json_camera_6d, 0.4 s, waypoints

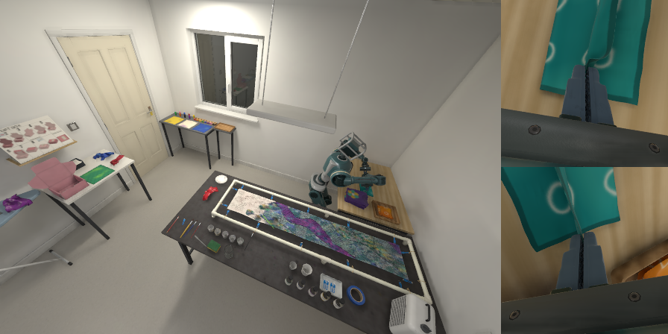R 1323 255 1892, 42 76 50, 84 -10 -54, 2. L 1426 121 2071, 2 100 -4, -87 4 49, 2. Base. Camera 2221, 6 -75 -66
{"right": {"position": [1.323, 0.255, 1.892], "rotation": [0.354, -0.647, 0.675, 0.836, -0.105, -0.539], "gripper": 0.002}, "left": {"position": [1.426, 0.121, 2.071], "rotation": [-0.495, -0.029, -0.868, -0.868, 0.038, 0.494], "gripper": 0.002}, "base": [0.000, 0.000, 0.000]}

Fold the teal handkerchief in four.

{"right": {"position": [1.300, 0.269, 1.916], "rotation": [0.351, -0.647, 0.677, 0.815, -0.146, -0.561], "gripper": 0.002}, "left": {"position": [1.406, 0.132, 2.091], "rotation": [-0.512, -0.026, -0.859, -0.858, 0.060, 0.510], "gripper": 0.003}, "base": [0.000, 0.000, 0.000]}
